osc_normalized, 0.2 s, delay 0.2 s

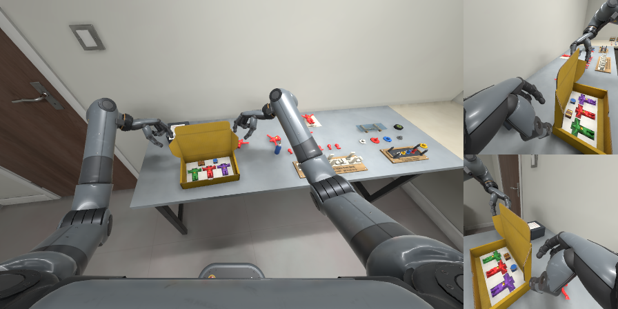R 650 -42 173, -33 40 -86, 71 70 5, 26, tips 17 17 123, 26 76 125, 6 44 75, -13 40 67. L 605 290 174, -22 -47 -86, -87 49 -5, 25, tips 17 -18 124, 26 -75 125, 6 -44 75, -13 -40 67. Base. Head 0 50. Camera 129 1 645, 64 0 -77, 0 -100 0

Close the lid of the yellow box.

[0.002, 0.004, -0.004, 0.000, 0.000, 0.000, 0.46, 0.000, 0.000, 0.000, 0.000, 0.000, 0.000, 0.000, 0.000, 0.000, 0.000, 0.000, 0.000, 0.000, 0.000, 0.000, 0.000, 0.000, 0.000, 0.48, 0.000, 0.000, 0.000, 0.000, 0.000, 0.000, 0.000, 0.000, 0.000, 0.000, 0.000, 0.000, 0.000, 0.000, 0.000, 0.000, 0.000]
